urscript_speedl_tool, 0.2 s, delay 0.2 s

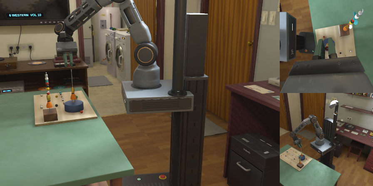R -340 265 1358, 22 75 -63, -94 -1 -34, 13. Base. Camera 516, 0 29 96, 100 0 0

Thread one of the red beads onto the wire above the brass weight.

speedl(in_tool([-0.001, -0.004, 0.003, 0.00, 0.00, 0.00]), a=5)
rq_move(227)
set_base([0.000, 0.000, 0.00])
